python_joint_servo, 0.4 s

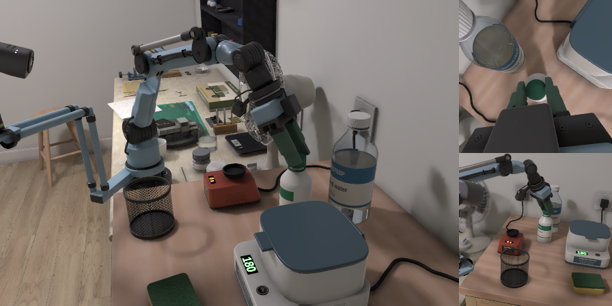R joints 25 29 75 10 61 -20, 526 -213 156, 50 -7 -87, -14 -99 0, 34. Camera 674 -913 519, -35 82 -45, 93 37 -3
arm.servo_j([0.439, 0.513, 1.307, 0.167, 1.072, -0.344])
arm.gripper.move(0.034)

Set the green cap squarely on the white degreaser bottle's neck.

arm.servo_j([0.309, 0.535, 1.320, -0.224, 1.095, 0.458])
arm.gripper.move(0.000)
